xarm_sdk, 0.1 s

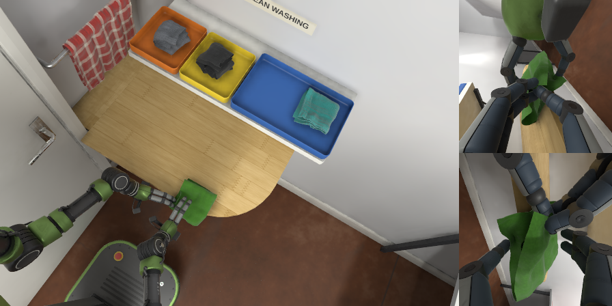R 460 -86 0, 98 -1 -21, 21 0 98, 79, tips 0 -48 146, 12 48 147, -12 48 147. L 443 -34 25, 26 -93 -27, -8 26 -96, 0, tips 0 5 145, 12 -4 147, -12 0 147. Base. Camera 246 -245 1284, 37 9 -93, 50 -86 11
right.set_servo_cartesian([460.5, -85.6, -0.1, 102.2, 0.2, 89.7])
right.set_gripper_position(532)
right.move_thumb(0.0, -47.8, 145.8)
right.move_index(11.5, 48.1, 146.7)
right.move_middle(-11.5, 48.4, 146.7)
left.set_servo_cartesian([442.7, -33.8, 24.7, -105.9, -0.1, -164.2])
left.set_gripper_position(0)
left.move_thumb(0.0, 4.6, 145.4)
left.move_index(11.5, -3.6, 147.1)
left.move_middle(-11.5, -0.2, 146.6)
base.move(0.0, 0.0, 0.0)

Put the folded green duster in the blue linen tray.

right.set_servo_cartesian([460.4, -85.3, 4.3, 102.2, 0.2, 89.7])
right.set_gripper_position(451)
right.move_thumb(0.0, -38.8, 144.8)
right.move_index(11.5, 41.1, 146.7)
right.move_middle(-11.5, 41.4, 146.7)
left.move_thumb(0.0, -12.3, 135.9)
left.move_index(11.5, 10.3, 140.2)
left.move_middle(-11.5, 12.3, 140.0)
base.move(0.1, 0.0, 0.0)
